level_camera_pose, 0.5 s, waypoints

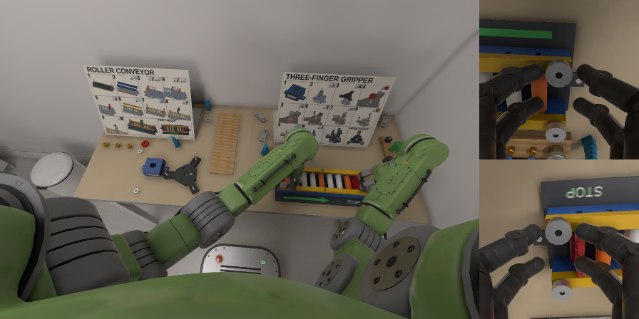R 483 723 275, 0 100 0, -99 0 10, 31, tips 19 -24 146, 18 23 146, -18 23 146, -18 -23 146. L 162 724 297, 0 100 -1, -100 0 5, 30, tips 19 23 147, 18 -23 146, -18 -23 146, -18 23 146. Base. Camera 804, 0 88 47, 100 0 0
R621681319500600500401500510031t500500500i500500500m500500500r500500500 L541681324500600499400500505030t500500500i500500500m500500500r500500500 B500500500

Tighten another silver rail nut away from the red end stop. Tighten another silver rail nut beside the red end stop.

R617681316500600499454500411031 L536681322500600500458500409030m500501500
